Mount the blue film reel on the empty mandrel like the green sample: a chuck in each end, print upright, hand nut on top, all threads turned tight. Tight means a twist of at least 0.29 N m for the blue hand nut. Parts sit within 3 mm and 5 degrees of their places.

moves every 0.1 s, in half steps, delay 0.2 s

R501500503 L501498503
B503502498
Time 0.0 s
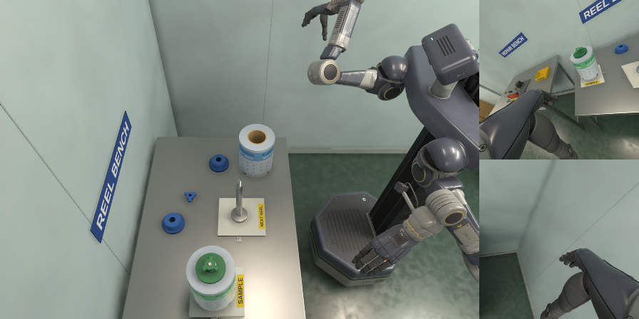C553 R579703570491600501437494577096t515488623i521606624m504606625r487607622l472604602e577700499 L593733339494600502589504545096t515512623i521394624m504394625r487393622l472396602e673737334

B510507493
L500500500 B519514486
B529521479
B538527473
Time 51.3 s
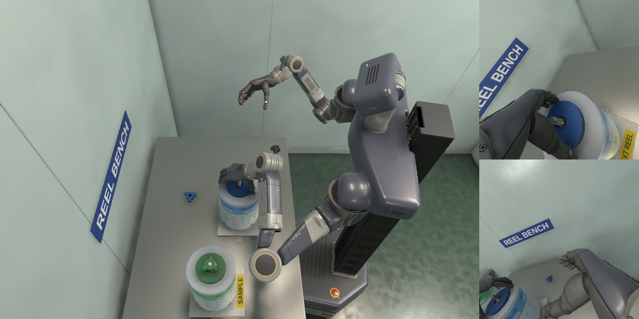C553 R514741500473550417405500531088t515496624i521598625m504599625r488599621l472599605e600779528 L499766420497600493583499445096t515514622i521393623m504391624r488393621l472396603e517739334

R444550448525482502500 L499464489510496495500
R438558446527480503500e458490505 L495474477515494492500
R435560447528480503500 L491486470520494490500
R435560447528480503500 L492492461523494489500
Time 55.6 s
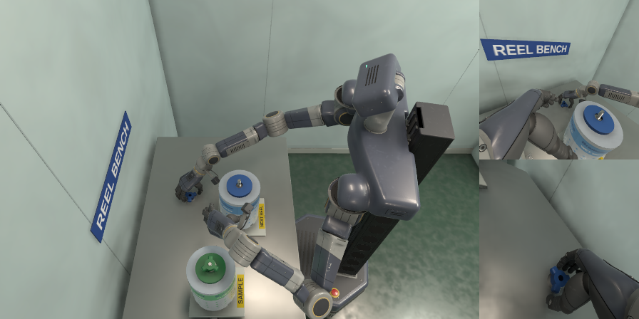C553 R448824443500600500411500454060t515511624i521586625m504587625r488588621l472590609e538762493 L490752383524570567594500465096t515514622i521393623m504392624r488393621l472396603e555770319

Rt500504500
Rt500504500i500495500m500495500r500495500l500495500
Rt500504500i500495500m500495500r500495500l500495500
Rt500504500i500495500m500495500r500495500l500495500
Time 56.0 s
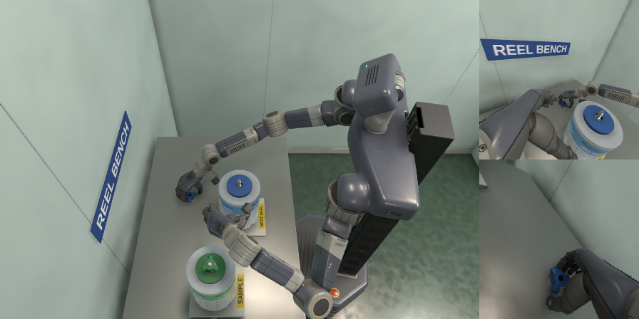C553 R447824443500600500411500454056t515511624i521582625m504583625r487584621l473585609e538762493 L490752383524570567594500465096t515514622i521393623m504392624r488393621l472396603e555770319

Rt500504500i500495500m500495500r500495500l500495500
Rt500504500i500495500m500495500r500495500l500495500
Rt500504500i500495500m500495500r500495500l500495500
Rt500504500i500495500m500495500r500499500l500495500
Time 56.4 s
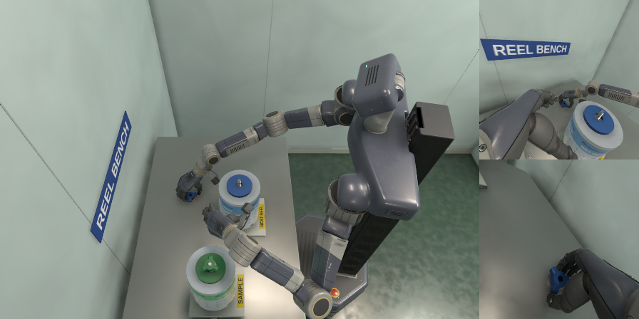C553 R447824443500600500411500454047t515515624i521577625m504577625r487578621l473579609e538762493 L490752383524570567594500465096t515514622i521393623m504392624r488393621l472396603e555770319

Rt500499500i500498500m500495500r500501500l500495500
Ri500501500m500495500l500495500
Rt500501500i500499500m500499500l500495500
Rt500511498i500495499m500499499r500499500
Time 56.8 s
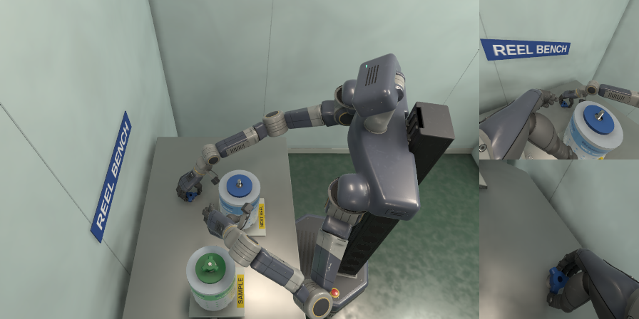C553 R447824443500600500411500454042t515515625i521573626m504572626r487577621l473573609e538762493 L490752383524570567594500465096t515514622i521393623m504392624r488393621l472396603e555770319

Rt501520497i500491499m500498499r500498500
Rt501524495i500488497m500495498r500497500
Rm500493498
R504490501t501522495i499486497m500492498l500499500
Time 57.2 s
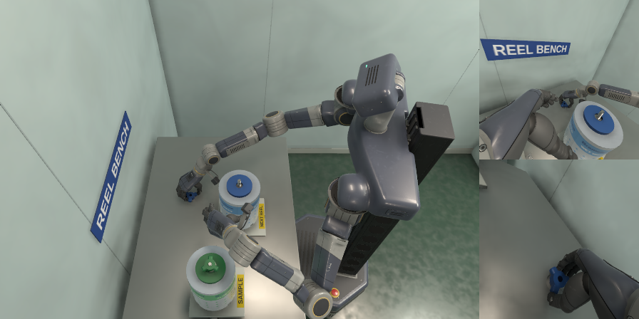C553 R447824443500600500411500454040t515518624i521573626m504572625r487577622l473569609e538762493 L490752383524570567594500465096t515514622i521393623m504392624r488393621l472396603e555770319

R504476501r501497499
R502464501500498500500i500487497
R502460501500494500500
R504448499500486500500
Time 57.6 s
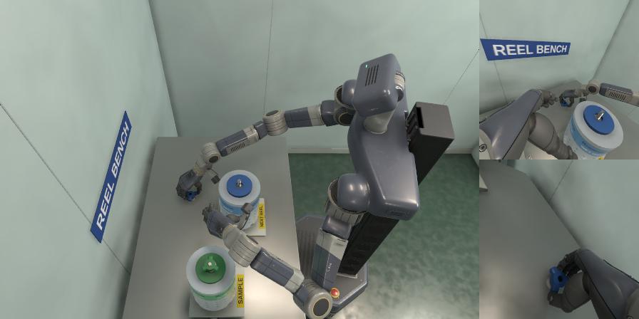C553 R448821443500600500411500454039t515518624i520572625m504571625r487576621l473568609e538761494 L490752383525570567594500465096t515514622i521393623m504392624r488393621l472396603e555770319

R508428496499478497500
R511410493499472497500
R518400489499466496500e482454509
R526396485499464496500e481450506
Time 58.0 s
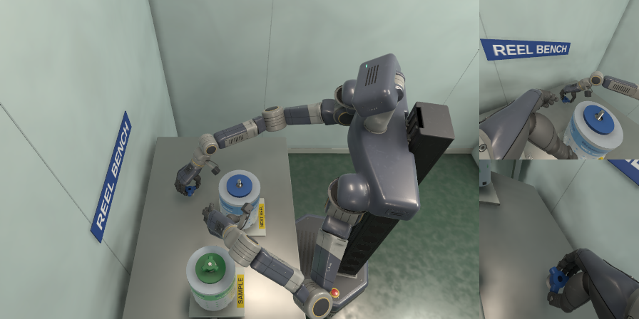C553 R448808442501600500418501443039t515518624i521572625m504571625r488576621l473568609e537758496 L490752383525570567594500465096t515514622i521393623m504392624r488393621l472396603e555770319

R531398483499464496500e485454501
R540402480499464497500e487460502
R547406478499464497500e491462503
R556408477499464497500
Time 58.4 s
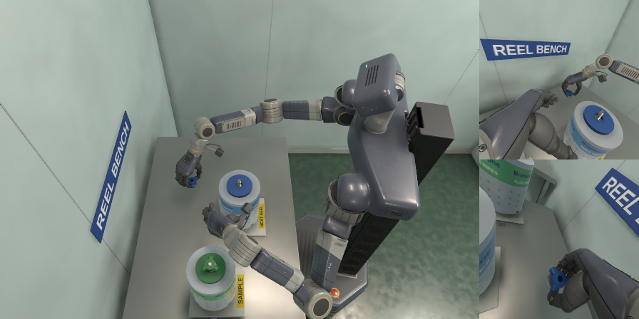C553 R454786439504600500436502423039t515518624i521572625m504571625r488576621l473568609e534748498 L490752383525570567594500465096t515514622i521393623m504392624r488393621l472396603e555770319

R563414475498464499500
R570422473500464500500
R575430472499464502500
R582434470499464502500e498480506
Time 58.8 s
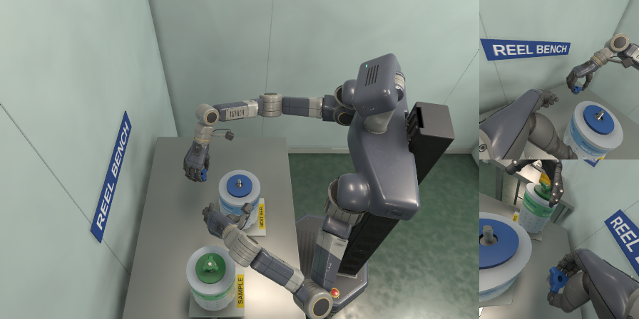C553 R466767433504600500460502409039t515518624i521572625m504571625r488576621l473568609e532741499 L490752383525570567594500465096t515514622i521393623m504392624r488393621l472396603e555770319

R586442470499464502500
R589452468499466502500
R591460467497468501500
R581474472497472501500
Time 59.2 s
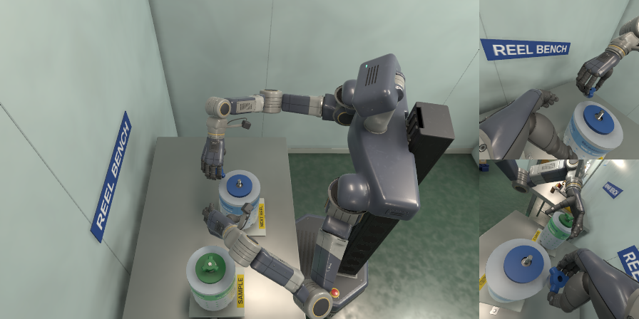C553 R484754427501600501486501401039t515518624i521572625m504571625r488576621l473568609e532737500 L490752383525570567594500465096t515514622i521393623m504392624r488393621l472396603e555770319

R564492479497476501500e501506498
R540502486498484499500
R518502496
hold
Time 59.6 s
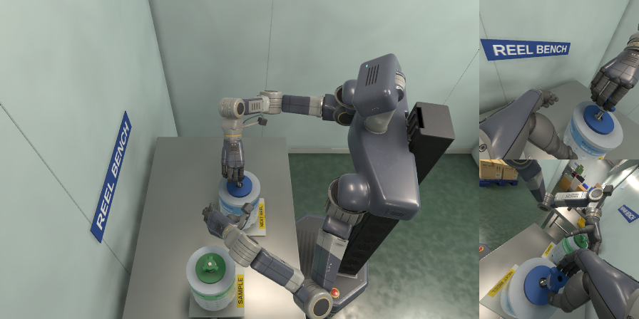C553 R499749421500600500506500400039t515518624i521572625m504571625r488576621l473568609e532738500 L490752383524570567594500465096t515514622i521393623m504392624r488393621l472396603e555770319

hold
R499506504
R498514506
R501516504
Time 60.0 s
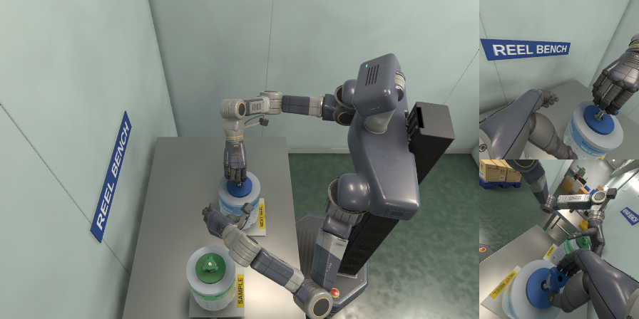C553 R500750420500600500507500400039t515518624i521572625m504571625r488576621l473568609e532739500 L490752383524570567594500465096t515514622i521393623m504392624r488393621l472396603e555770319

R502514501
R502512501
R504512501
hold
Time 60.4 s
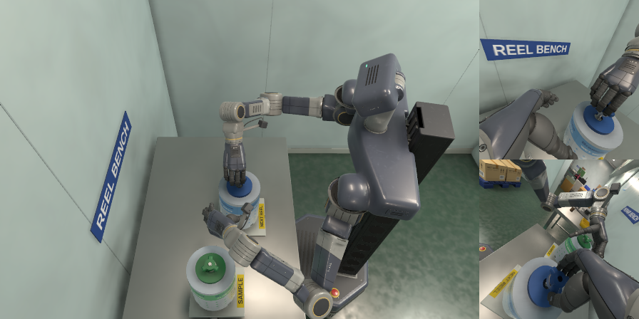C553 R500753421500600500507500400039t515518624i521572625m504571625r488576621l473568609e532741500 L490752383524570567594500465096t515514622i521393623m504392624r488393621l472396603e555770319

hold
hold
R501508503
R502516501
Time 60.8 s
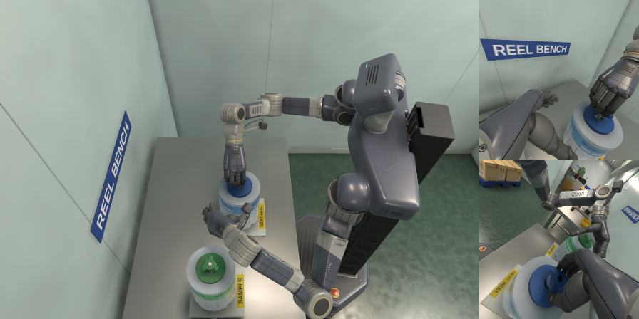C553 R500755421500600500507500400039t515518624i521572625m504571625r488576621l473568609e533742501 L490752383524570567594500465096t515514622i521393623m504392624r488393621l472396603e555770319

R502518501
R504514501
R503510503t502522495r500498500
R501506503
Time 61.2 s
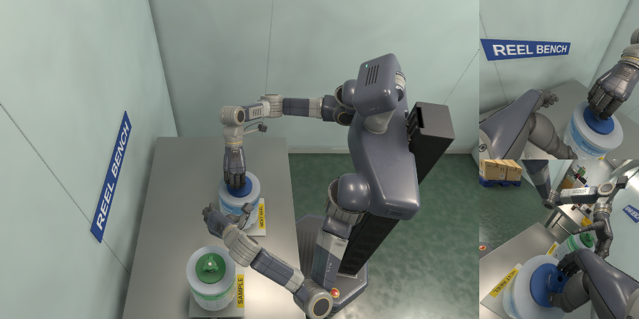C553 R500758421500600500507500400039t515518624i521572625m504571625r488576621l473568609e533744501 L490752383524570567594500465096t515514622i521393623m504392624r488393621l472396603e555770319

R501504503
R501504503502500501500
hold
L502498501
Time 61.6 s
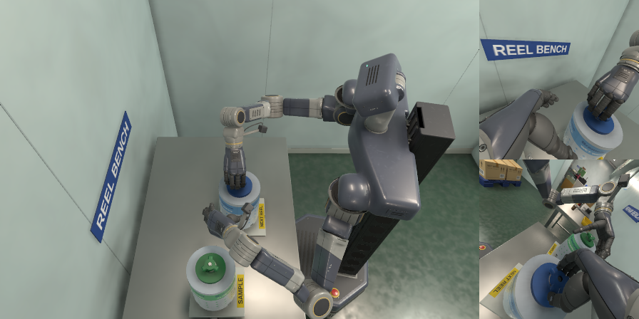C553 R500759421500600500507500400039t515518624i521572625m504571625r487577621l473568609e534745501 L490752383524570567594500465096t515514622i521393623m504392624r488393621l472396603e555770319

R501504503500502500500
R501504503500510500500
R504504501500520500500
R504504501500524500500e506502515
R504504501500524500500
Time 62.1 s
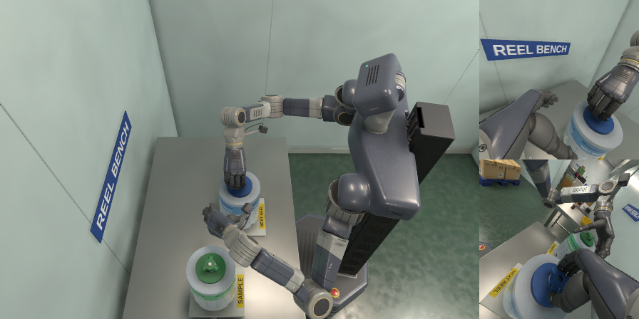C553 R500759421500600500505500400039t516518624i521572625m504571625r487576621l473568609e534745501 L490752383524570567594500465096t515514622i521393623m504392624r488393621l472396603e555770319

R504504501500524500500
R504504501501526498500
R504504501501528498500
R504504501500530500500
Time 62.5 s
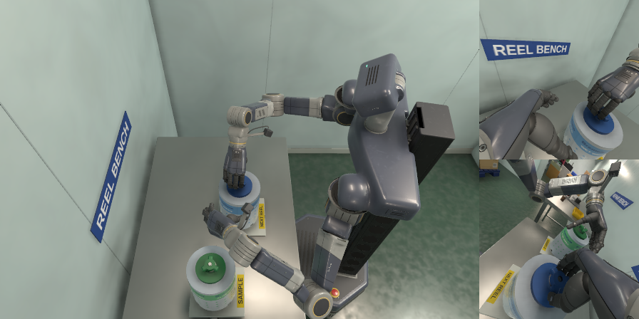C553 R500759421500600500487499401039t515518624i521572625m504571625r487576621l473568609e535746504 L490752383524570567594500465096t515514622i521393623m504392624r488393621l472396603e555770319

R504504501500530500500
R504504501500528500500
R503504499500530500500
R503504499500532500500e501494504
